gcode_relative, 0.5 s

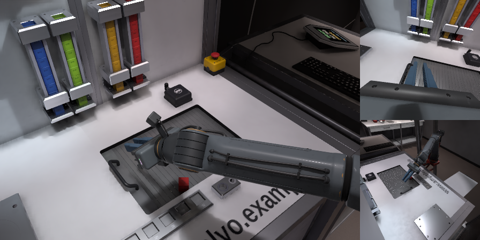R 447 -804 111, 11 -83 -55, -99 -12 -1, 19. Camera 702 -242 728, -45 -60 -66, -80 60 0

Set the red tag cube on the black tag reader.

G91 G1 X-31.2 Y65.0 Z-7.5 A-1.0 B0.1 C-19.6 S43.8
